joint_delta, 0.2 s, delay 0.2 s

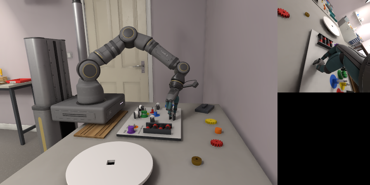R joints -39 49 -35 89 -3 71 129, 464 5 46, 0 0 -100, -48 -87 0, 12, tips 12 22 104, 13 55 105, 5 38 53. Torso joints 581. Base. Camera 514 -754 319, -25 94 -22, 97 25 -5

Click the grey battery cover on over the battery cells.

R494476491502492519494504t500498500i500504500m500499505
